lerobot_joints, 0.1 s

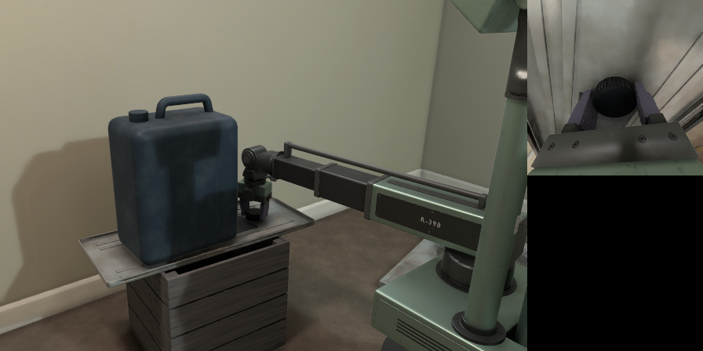R joints -7 140 140 0 -90 -108, 725 78 396, 0 0 -100, -91 -41 0, 56. Torso joints 109. Camera -337 917 1006, 73 -60 -34, -63 -78 2
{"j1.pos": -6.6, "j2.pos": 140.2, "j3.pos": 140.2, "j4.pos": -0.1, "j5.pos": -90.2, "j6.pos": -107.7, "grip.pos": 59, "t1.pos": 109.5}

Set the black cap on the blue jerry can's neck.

{"j1.pos": -6.6, "j2.pos": 140.2, "j3.pos": 140.2, "j4.pos": -0.1, "j5.pos": -90.2, "j6.pos": -107.7, "grip.pos": 51, "t1.pos": 136.6}
